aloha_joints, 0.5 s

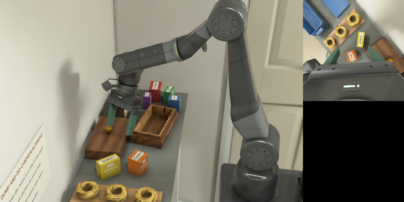R joints 7 26 87 23 63 110, 527 -41 203, 14 34 -93, 80 -59 -9, 88. Torso joints 511. Base. Camera 236 1139 1051, 13 -84 -52, -99 -16 0
[0.127, 0.451, 1.515, 0.406, 1.103, 1.924, 0.80, 0.511, 0.000, 0.000, 0.000]

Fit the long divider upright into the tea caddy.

[0.213, 0.593, 1.370, 0.091, 1.057, 1.780, 0.52, 0.511, 0.000, 0.000, 0.000]
